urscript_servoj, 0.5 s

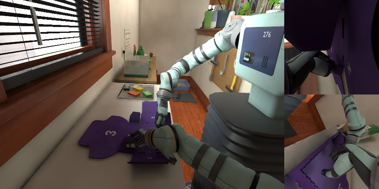R joints 44 38 -61 111 62 -59 -8, 404 -11 49, 34 1 -94, -3 100 0, 42, tips 13 12 104, 18 66 105, 3 67 105. L joints 18 28 -34 101 36 -37 -47, 506 99 24, 76 6 -64, -13 99 -6, 0, tips 7 -38 102, 18 -41 104, 4 -50 107. Torso joints 257. Base. Camera 433 537 424, 6 -92 -40, -100 -8 2
servoj([0.7720, 0.6617, -1.0699, 1.9322, 1.0807, -1.0287, -0.1464]) # right
rq_move(123) # right
set_thumb([0.013, 0.012, 0.104]) # right
set_index([0.018, 0.066, 0.105]) # right
set_middle([0.003, 0.067, 0.105]) # right
servoj([0.3214, 0.4925, -0.5988, 1.7545, 0.6241, -0.6454, -0.8224]) # left
rq_move(255) # left
set_thumb([0.007, -0.038, 0.102]) # left
set_index([0.018, -0.041, 0.104]) # left
set_middle([0.004, -0.050, 0.107]) # left
set_torso([0.257])
set_base([0.000, 0.000, 0.0000])

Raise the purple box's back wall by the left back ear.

servoj([0.8106, 0.6413, -1.0576, 1.8407, 1.1801, -1.0269, -0.1243]) # right
rq_move(88) # right
set_thumb([0.013, 0.006, 0.104]) # right
set_index([0.018, 0.072, 0.105]) # right
set_middle([0.003, 0.072, 0.105]) # right
servoj([0.4846, 0.5636, -0.6565, 1.6875, 0.9158, -0.8376, -0.7391]) # left
set_thumb([0.027, -0.069, 0.082]) # left
set_index([0.016, -0.026, 0.096]) # left
set_middle([0.005, -0.027, 0.091]) # left
set_base([0.000, 0.000, 0.0004])
